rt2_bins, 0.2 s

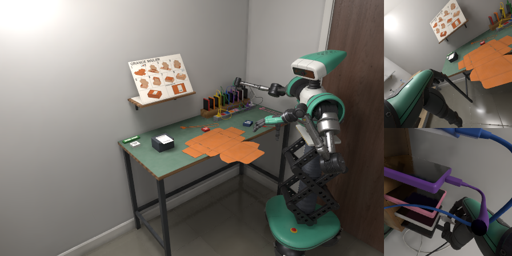R 374 -845 1036, -66 -62 -43, 69 -73 0, 2, tips 18 35 106, 19 58 107, 7 45 63, -11 43 56, -22 42 51. L 370 341 1129, 24 -13 -96, -84 46 -27, 96, tips 15 12 123, 21 -106 124, 4 -106 125, -13 -107 122, -28 -104 102. Base. Camera 659 1635 1763, 7 -91 -42, -100 -6 -4

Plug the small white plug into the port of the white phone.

0 127 128 126 131 129 128 255 129 127 128 128 129 128 128 128 128 128 128 128 128 128 128 128 128 128 128 128 128 0 128 128 128 128 128 128 128 128 128 128 128 128 128 128 128 128 128 128
